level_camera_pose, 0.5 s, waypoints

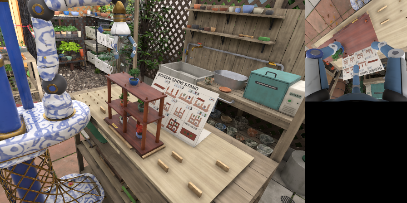R -134 217 897, 8 99 -11, 35 7 93, 84, tips 0 -50 147, 43 25 146, -43 25 147. Base. Camera 640, 4 46 89, 100 -8 0
R467554474508599489535507593084t500500500i500500500m500500500 B500500500

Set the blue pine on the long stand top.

R450549494507599490535507593084
